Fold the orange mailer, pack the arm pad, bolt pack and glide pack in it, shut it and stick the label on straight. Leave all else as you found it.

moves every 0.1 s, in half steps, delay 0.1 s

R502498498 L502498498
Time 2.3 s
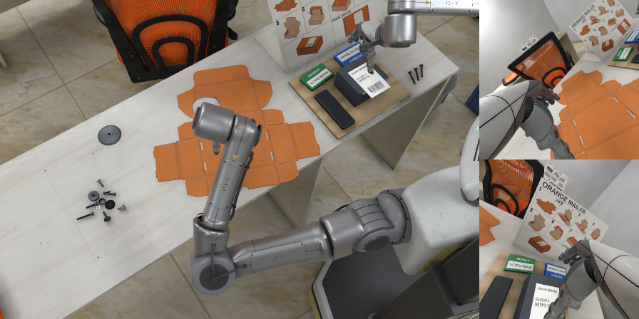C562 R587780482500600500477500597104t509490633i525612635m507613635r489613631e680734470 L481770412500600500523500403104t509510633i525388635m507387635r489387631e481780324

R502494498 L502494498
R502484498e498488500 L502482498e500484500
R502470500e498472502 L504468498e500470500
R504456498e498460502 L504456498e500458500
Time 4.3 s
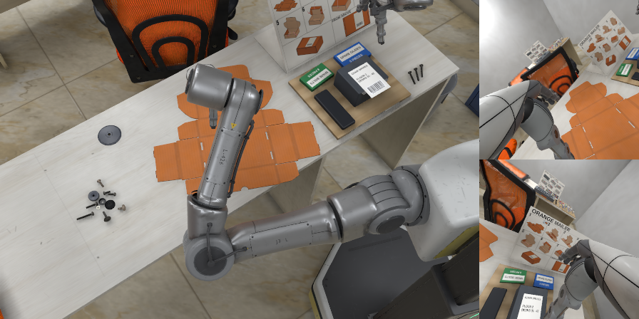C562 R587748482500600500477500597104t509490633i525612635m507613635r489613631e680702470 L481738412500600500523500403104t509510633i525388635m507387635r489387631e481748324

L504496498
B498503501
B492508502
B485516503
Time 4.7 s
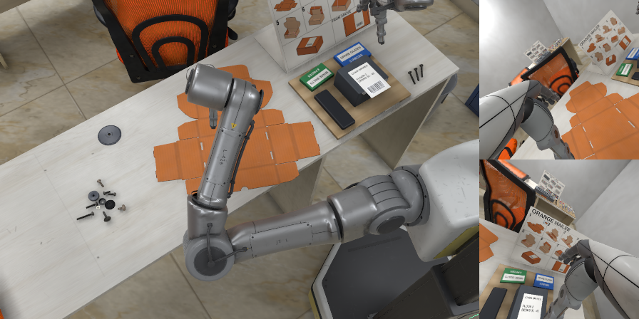C562 R586749481500600499476501597104t509490633i525612635m507613635r489613631e678702468 L480738411500600499524499403104t509510633i525388635m507387635r489387631e480748322

B477524505
B471530506
B466536508
B461541509
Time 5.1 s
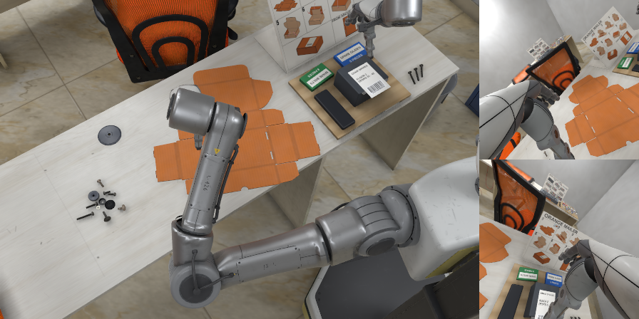C562 R574748464500600500475500597104t509490633i525612635m507613635r489613631e666702454 L469738392500600500525500403104t509510633i525388635m507387635r489387631e471749304

B457544509
B455547510
B454548511
B453548511
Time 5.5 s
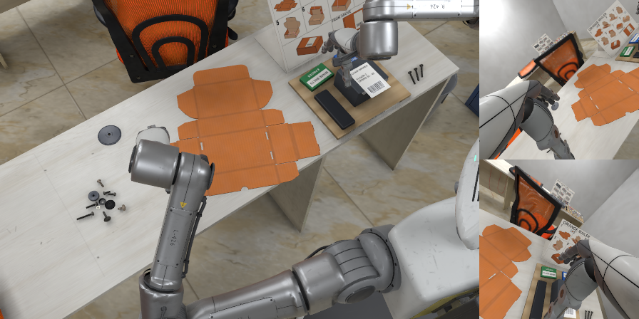C562 R555748438500600500472500596104t509490633i525612635m507613635r489613631e648702431 L453738364500600500528500404104t509510633i525388635m507387635r489387631e457748276

B454547510
B458545509
B462541509
B466535508
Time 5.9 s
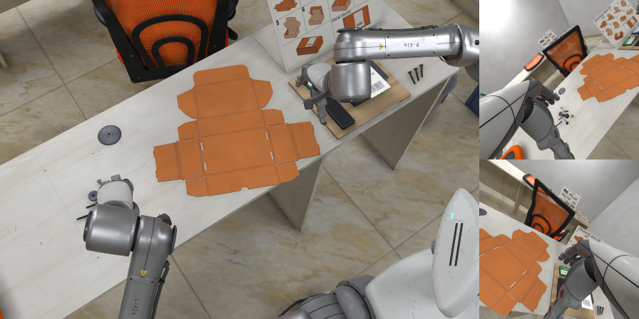C562 R538748413500600500469500595104t509490633i525612635m507613635r489613631e631702409 L437738335500600500531500405104t509510633i525388635m507387635r489387631e445748248

B472529506
B478523505
B485516504
B492508502
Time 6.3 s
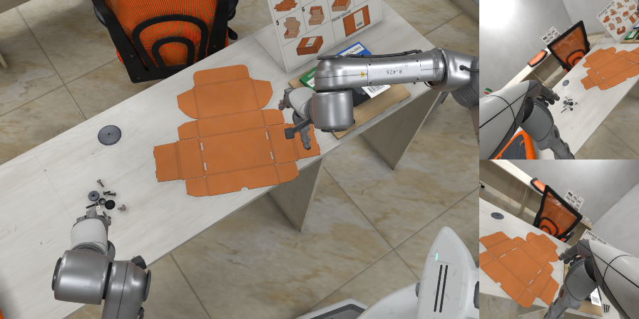C562 R529748399500600500467500595104t509490633i525612635m507613635r489613631e623702397 L430738320500600500533500405104t509510633i525388635m507387635r489387631e439748233

hold
hold
hold
hold
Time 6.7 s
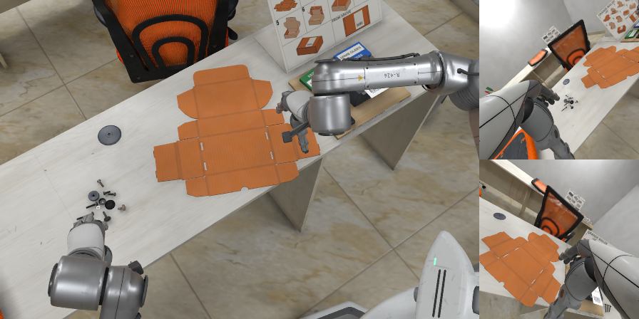C562 R529748399500600500467500595104t509490633i525612635m507613635r489613631e622702396 L430738320500600500533500405104t509510633i525388635m507387635r489387631e438748232

hold
R502498498 Li499500500m500502500
Li497500500m499521498r499511501
Li494500500m498547484r499545493
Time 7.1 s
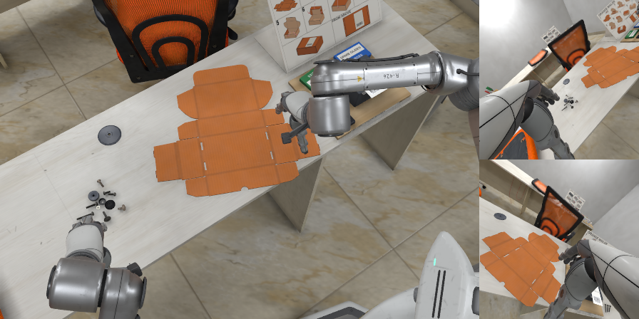C562 R529748399500600500467500595104t509490633i525612635m507613635r489613631e622702396 L430738319500600500533500406103t509510633i524387635m506394635r488390632e439748232

Li493500500m500557458r500563468
Lm501540454r501552444
Lm502516468r502523451
hold
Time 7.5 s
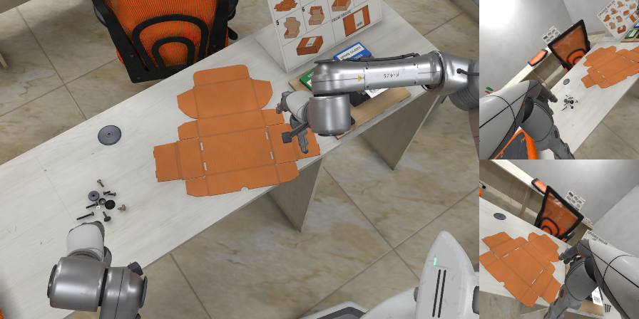C562 R529748399500600500467500595104t509490633i525612635m507613635r489613631e622702396 L430738319500600500533500405073t509510633i517389635m506452587r489457580e439748232

Lm500501493r500500492
hold
Ri499500500m500498500 Lm500500497
Ri497500500m499479498r499489501
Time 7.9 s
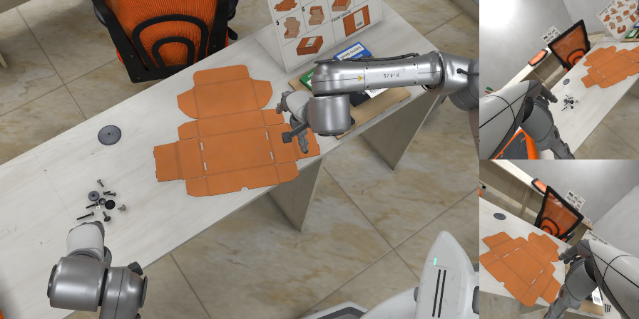C562 R529748399500600500467500595104t509490633i525612635m507612635r489613631e622702396 L430738319500600500533500405073t509510633i517389635m506453581r489457572e439748232

Ri494500500m498453484r499455493
Ri493500500m500442458r500437468
Rm501460454r501448444
Rm502484468r502477451
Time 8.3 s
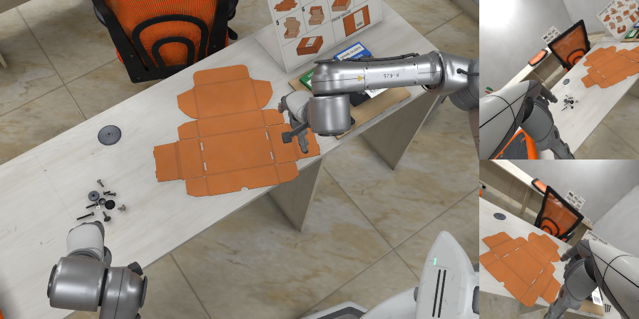C562 R529748399500600500467500595075t509490633i517611635m506550596r488547598e622702396 L430738319500600500533500405073t509510633i517389635m507453580r489457572e439748232

hold
Rm500499493r500500492
hold
R502500498m500500497
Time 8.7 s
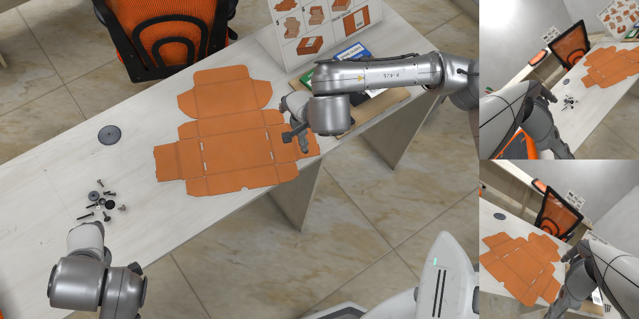C562 R529748399500600500467500595073t509490633i517611635m506547581r489543572e622702396 L430738319500600500533500405073t509510633i517389635m507453580r489457572e439748232

R500504492494500504500
R493510482486502511500e502514506
R487516473479502517500e504518508
R478520461469504524500e509530514
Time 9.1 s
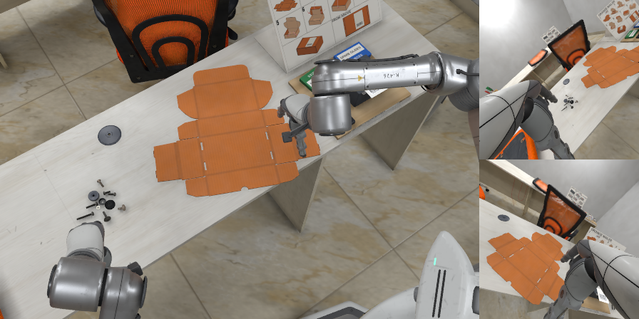C562 R526751395493599491468507595073t509490633i517610635m507547580r489543572e623705397 L430738319500600500533500405073t509510633i517389635m507453580r489457572e439748232

R474522449457506530500e511536515
R469518437446510537500e517548519
R467508432436516539500e523556521
R466494428424522542500e527562521
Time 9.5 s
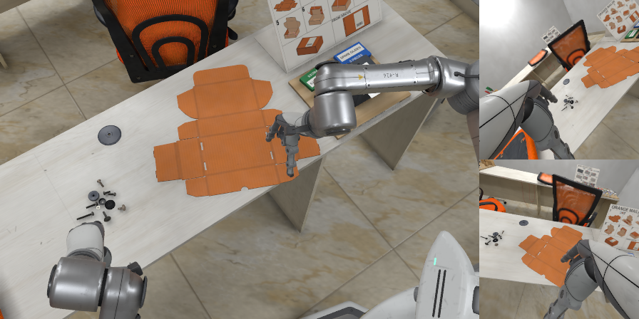C562 R518754381468584457470535589073t509490633i517610635m507547580r489543572e626714401 L430738319500600500533500405073t509510633i517389635m507453580r489457572e439748232

R467474432412530544500e533568520
R467452442398536545500e533576518
R468432457388542543500e535580516
R463414480380548538500e521574511
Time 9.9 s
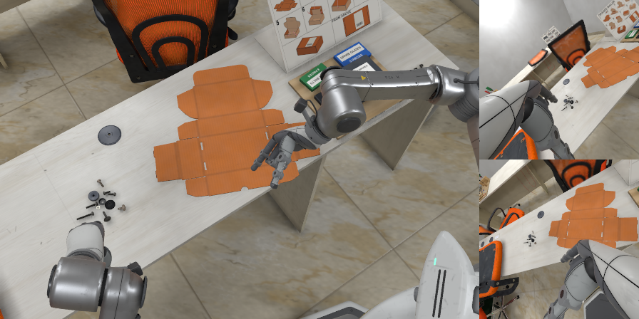C562 R509742367433524430472580554073t509490633i517610635m507547580r489543572e633727404 L430738319500600500533500405073t509510633i517389635m507453580r489457572e439748232

R460402500371550532500e508570508
R461400526361550527500e502568506
R469410558351548523500e496572504
R480430589345546520500
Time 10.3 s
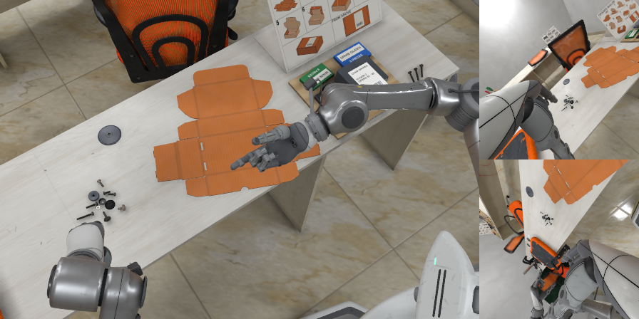C562 R499719374415455475461588472073t509490633i517610635m507547580r489543572e634740405 L430738319500600500533500405073t509510633i517389635m507453580r489457572e439748232

R491458613341544518500
R502490630337542518500
R511516640337540522500
R519532639341540528500e486574491
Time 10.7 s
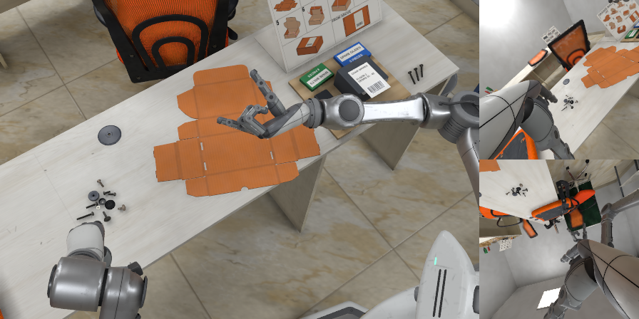C562 R498716405425467558437509423073t509490633i517610635m507547580r489543572e633753405 L430738319500600500533500405073t509510633i517389635m507453580r489457572e439748232

R526550633351542531500e481566489
R534570621359544531500e477564487
R539596602363546529500e477562485
R542616580369548526500e477558483
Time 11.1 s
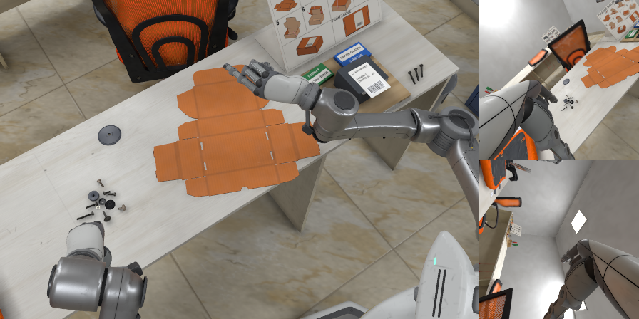C562 R505734433448536578427434482073t509490633i517610635m507547580r489543572e630766402 L430738319500600500533500405073t509510633i517389635m507453580r489457572e439748232

R543626554379550524500e477552483
R548632534391550517500e481548483
R559628523402550509500
R577620518416548498500
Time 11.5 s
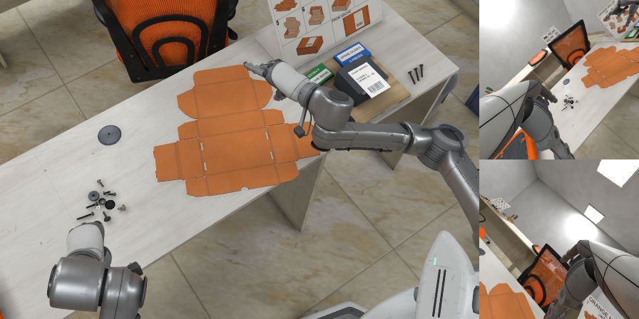C562 R516764441462583542444444561073t509490633i517610635m507547580r489543572e628777399 L430738319500600500533500405073t509510633i517389635m507453580r489457572e439748232

R593612514427540489500e507544484
R594600505437532485500e509542484
R586586494445526483500e507536484
R575572484451520482500e507530486
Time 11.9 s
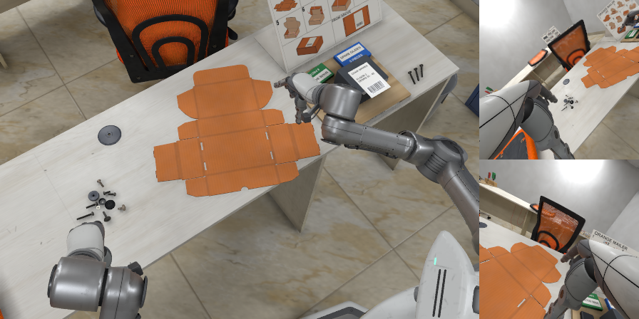C562 R535787441476597505461486591073t509490633i517610635m507547580r489543572e631787395 L430738319500600500533500405073t509510633i517389635m507453580r489457572e439748232

R565558481459514486500e507524488
R553544481467510488500e506518490
R539528484478506491500e502512494
R525516489486504493500
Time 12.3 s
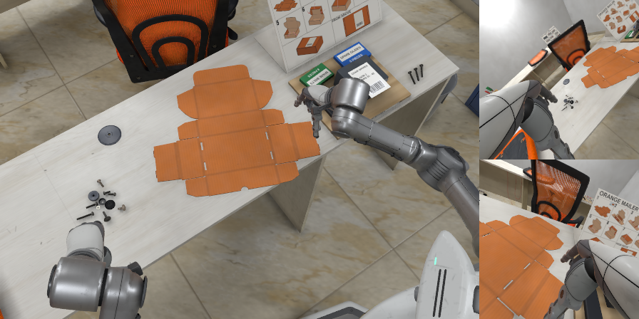C562 R547798436483597482468512594073t509490633i517610635m507547580r489543572e634792392 L430738319500600500533500405073t509510633i517389635m507453580r489457572e439748232

R514506493
R506500498498500498500
hold
R502498500
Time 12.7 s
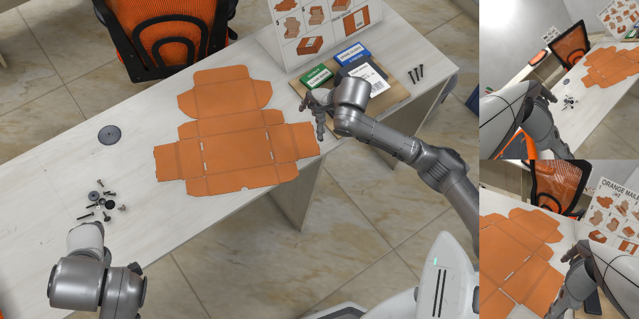C562 R548799436485597479469516594073t509490633i517610635m507547580r489543572e634792392 L430738319500600500533500405073t509510633i517389635m507453580r489457572e439748232

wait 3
R504496498
hold
hold
R502498498
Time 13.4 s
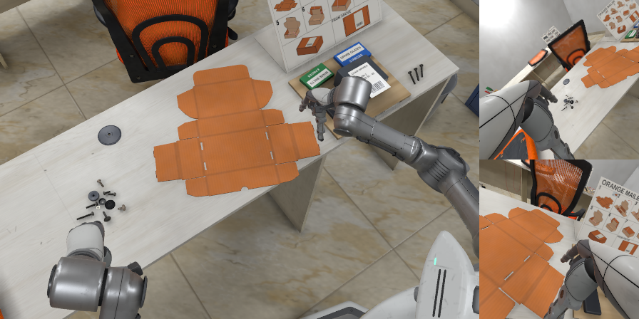C562 R548799435485597479469516594073t509490633i517610635m507547580r489543572e634792392 L430738319500600500533500405073t509510633i517389635m507453580r489457572e439748232

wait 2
Re500500500 Le496506510
Le493516522
Le493518522
R502502504t501505501i500497501 L504502506t501495501i500503501
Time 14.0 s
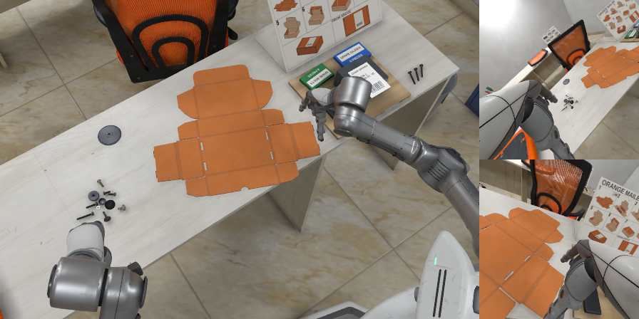C562 R548799435485597479469516594073t509490633i517610635m507547580r489543572e634792392 L430738319500600500533500405073t509510633i517389635m507453580r489457572e438751235

R499512516t501508501i499494501 L507510520500502498500t501492501i499506501
R496524534t502510500i500491500 L508524542498504498500t502490500i500509500
R493542552t502510500i500490500 L509542570498506496500t502490500i500510500
R493550556t502510500i500491499 L510556592498506494500t502490500i500509500
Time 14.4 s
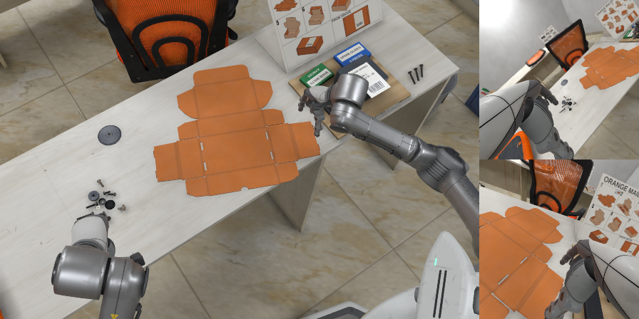C562 R547804443486597479469516594056t511501634i517600636m507547580r489543572e633792392 L431744329502600498530497405056t511499634i517400636m507453580r489457572e437748237

R494544544t502510500i500491500 L513562603498508494500t502490500i500510500e492456532
R497528528t502510500i500490500 L515562603500508494500t502490500i500510500e492450538
R501512512t502510500i500490500 L515556593502506494500t502490500i500510499
Rt500506500m500500499r500500499 L510548580504506496500t500497500i500502500e492466548
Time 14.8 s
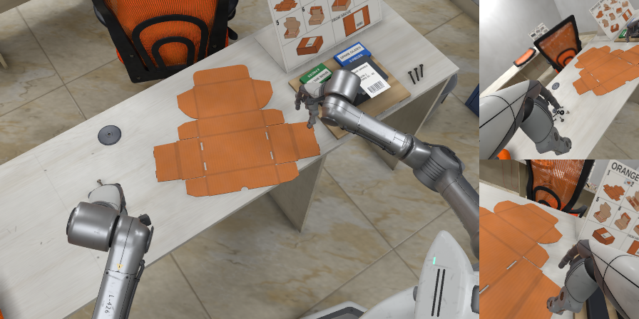C562 R546811450486597478469516594037t513514634i516587636m507547580r489543572e631792392 L433758351507600494524492403037t513486634i517413636m507453580r489457572e435734245

Rt500499500i499500500m500500499 L508552582504506496500t501485498i501514498m500500497r500499498e480548579
Rt500501500i500499500m500499500 L509560598502506494500t500501500i500502500m500501500r501500500e475600613
Rm500500501 L513568611500508492500t500500501m500500501
Ri500498500r500500501 L518568615500510494500t499504501i499496501r500500501
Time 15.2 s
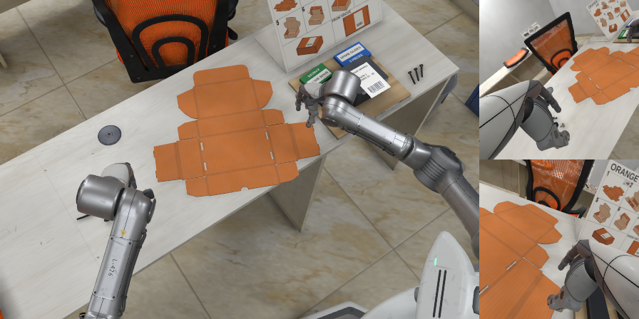C562 R545811450485597479469516594033t513516634i516585635m507547580r489543571e631792392 L434771371512599492519490402030t513482634i517418635m507453580r490457571e432748266

Rt500508499i501490499m500500499r500501500 L519566611500508496500
Rt501521496i502477495m500500497r500501497 L519564609500508496500
Rt500499500i500501500m500501500r501500500 L517566609500508494500
Rt499493501i499510501m500500501 L515568609500508494500
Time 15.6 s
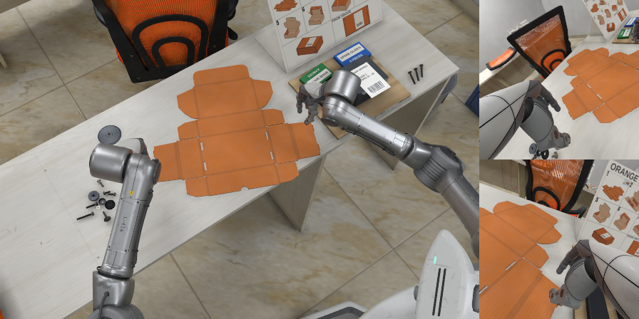C562 R546811450485597479469516594013t515529632i518570633m507547579r489544569e631792392 L438785395517598489512487402031t513482634i516417636m507453581r489456572e435761292

Rr500500502 L513568609500508496500
L515566609500508496500
L513566603500506496500
L509568596500504498500
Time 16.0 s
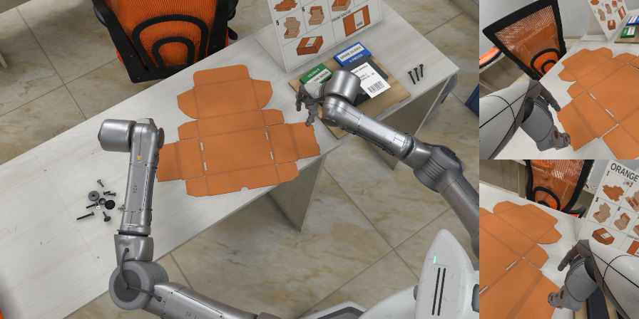C562 R546811450485597479469516594031t513518634i516583635m507547580r489544571e631792392 L440801419522597486505484401031t513482634i516417636m507453581r489456572e446766316

L504558576
L500542548502502502500
L501524524
L502508508
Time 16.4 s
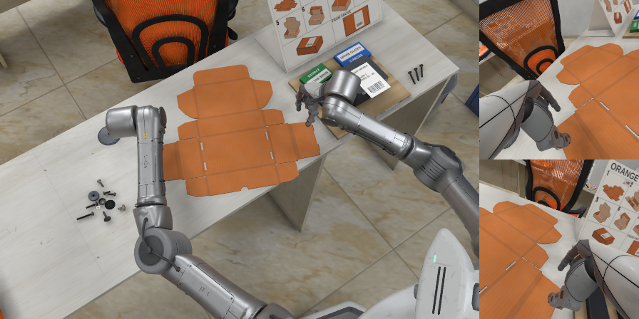C562 R546811450485597479469516594031t513518634i516583635m507547580r489544571e631792392 L440811431522596485503484401031t513482634i516417636m507453581r489456572e456766330

hold
hold
hold
hold
hold
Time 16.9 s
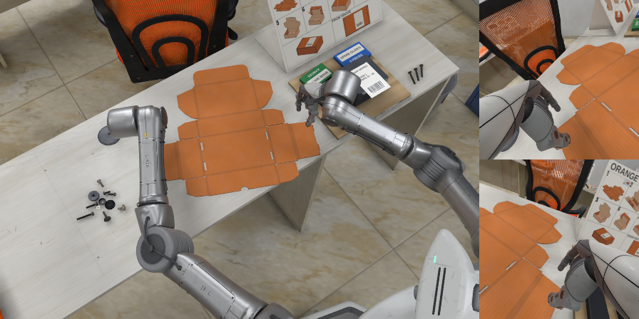C562 R546811450485597479469516594031t513518634i516583635m507547580r489544571e631792392 L440811431521597486504484401031t513482634i516417636m507453581r489456572e456767330

L504494498
hold
hold
hold
R502510500 L504510498
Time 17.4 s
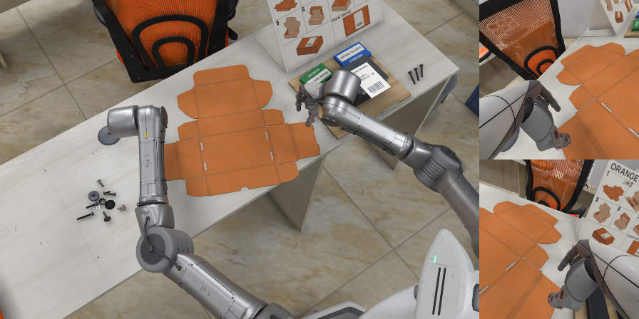C562 R546811450485597479469516594031t513518634i516583635m507547580r489544571e631792392 L440811431521597486504484401031t513482634i516417636m507453581r489456572e455767330

R502524502 L504524500
R502532502 L502530500
R502532500 L502530500
R502526498 L504526498
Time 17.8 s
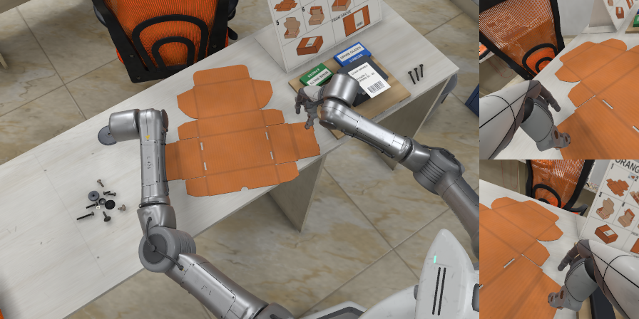C562 R546818450485597479469516594031t513518634i516583635m507547580r489544571e632795391 L440817431522597485504484401031t513482634i516417636m507453581r489456572e457769330

R502520496 L504520496
R502514496 L504512496
R504512496 L504508496
Ri500500501 L502510496
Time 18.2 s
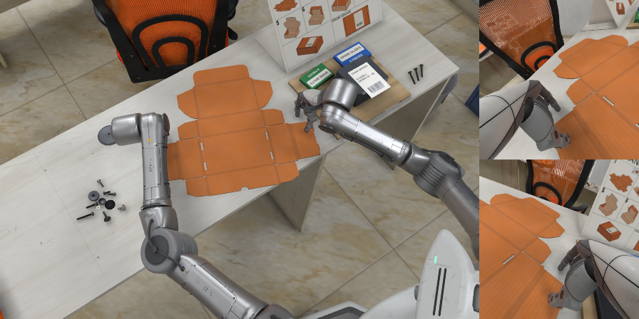C562 R546820450485597480469515594031t513518634i516584635m507547580r489544571e632796390 L440820431521597486504485401031t513482634i516417636m507453581r489456572e457771330

R502512498498500500500
hold
hold
R502508494 L504504494i500499500
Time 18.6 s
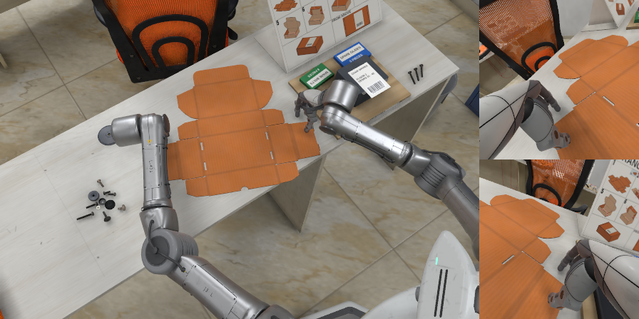C562 R546820450484597481469514594030t513518634i517583635m507547580r489544571e632797389 L440820431521597487504486401031t513482634i516417635m507453581r489456572e457771330

R504504490i499501500 L504500490
R505500482 L505498484
R505500478 L507496478
R505500480 L507496478i500502500
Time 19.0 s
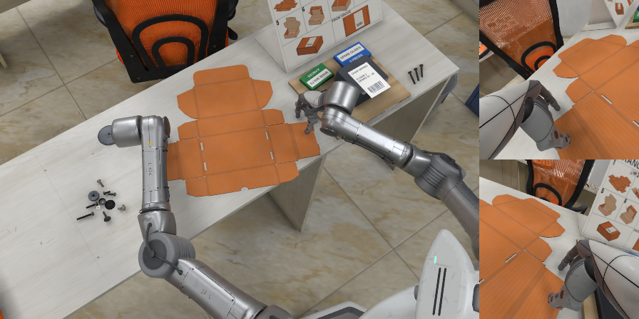C562 R546820447485597480469514594032t513518634i516585635m507547580r489544571e633798389 L441820429521597486504485401032t513482634i516415635m507453581r489456572e455773326

R505500484 L503496482
R504500490498498500500i501498500 L505496482498498500500
R502500494498494500500 L507496474500494500500
R500500492498488500500i501498500 L508496454500490500500e471514447
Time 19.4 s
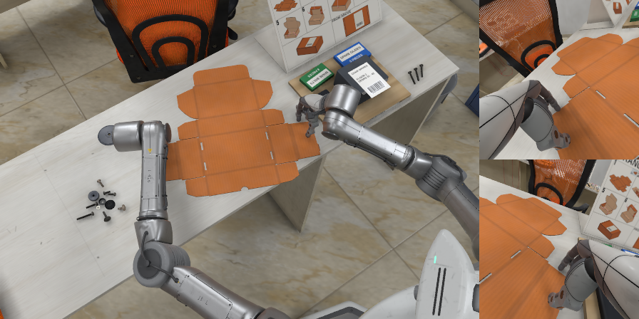C562 R546820445485597479467515593031t513518634i516584635m507547580r489544571e634799388 L441819424521597486506485401032t513482634i516416635m507453581r489456572e452775321

R497498488498484500500 L511498431500484500500e462520426
R495498486500482500500 L514498419500482498500e462518412
R493500486500480500500i500498500 L516498415500480498500e468516411
R493500488500480500500 L518498413498480498500
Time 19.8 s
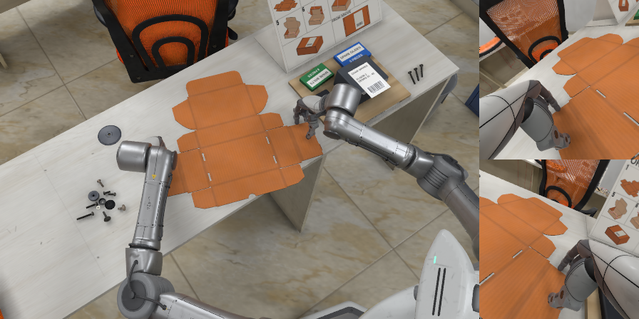C562 R545820443488597478455515588031t513518634i516583635m507547580r489544571e635798389 L444819408522597490519485403032t513482634i516416635m507453581r489456572e443778301

R491498486498480500500 L520500413498480498500
R489498485498478500500i500500501 L522500413498480498500
R489500485500478500500 L524500413498480498500
R489500485500480500500i500501500 L522498419500482498500
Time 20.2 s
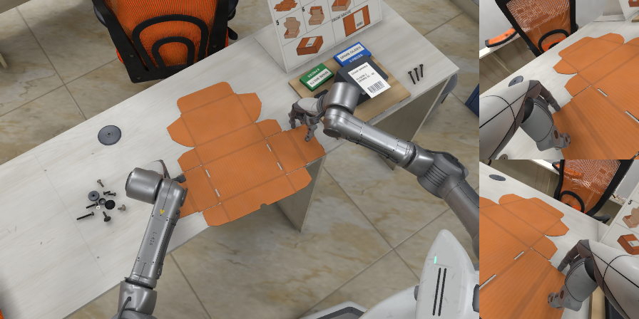C562 R543820440492597476442515580030t513518634i516582636m507547580r489544571e634796390 L448819390524597493534485407032t513482634i516416635m507453581r489456572e439780281

R489500485500484500500i500501500 L521498429500484498500
R491500488500488500500 L516500449498488498500
R496500492498492502500i500501500 L512500467498492500500
L507498486498496500500
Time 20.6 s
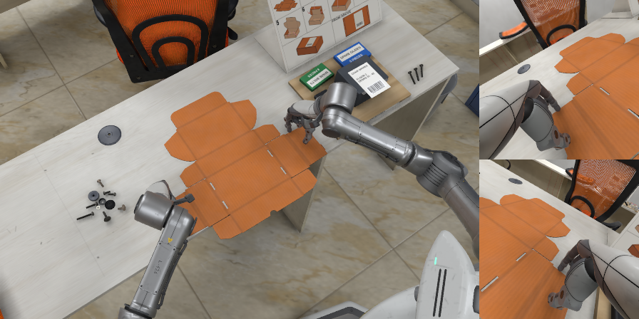C562 R541820438494597475434515574031t513518634i516583636m507547580r489544571e634795390 L451819378525597496543486411032t513482634i516416635m507453581r489456572e438779269

hold
R502500500500500500500
hold
R502496500 L502494498
